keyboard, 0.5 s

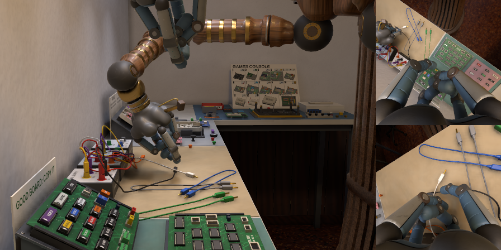R -45 321 1234, 46 85 23, -77 52 -38, 0, tips 0 20 150, 20 0 179, 0 -24 107, -20 0 179. L -11 17 810, 21 93 31, 97 -15 -19, 0, tips 0 -20 149, 20 0 179, 0 24 107, -20 0 179. Base. Camera 383, 0 18 98, 100 0 0

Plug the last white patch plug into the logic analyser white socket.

R> d8 r1 w8 e20 thumb 0 0 -2 L> thumb 0 0 -1
